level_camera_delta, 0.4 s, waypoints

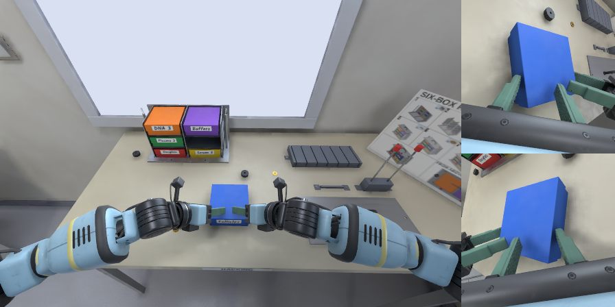R 43 534 297, -56 68 48, 83 46 31, 57. L -53 534 296, 58 67 47, 81 -46 -35, 56. Base. Head 0 44. Camera 594, 0 69 72, 100 0 0

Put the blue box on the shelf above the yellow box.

R490498500499498502499 L509498500499502498498 B500500500 E499500
